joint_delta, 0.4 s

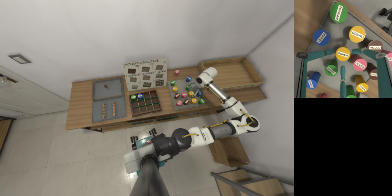R joints 81 101 -76 116 92 -89 -69, 377 -594 87, 0 0 -100, 10 99 0, 59, tips 0 -36 199, 31 18 199, -31 18 199. Torso joints 300. Base. Camera 97 -31 981, 38 -12 -92, -32 -95 -1

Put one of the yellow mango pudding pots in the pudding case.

R484500482502486531502501t500500500i500500500m500500500 B500500500
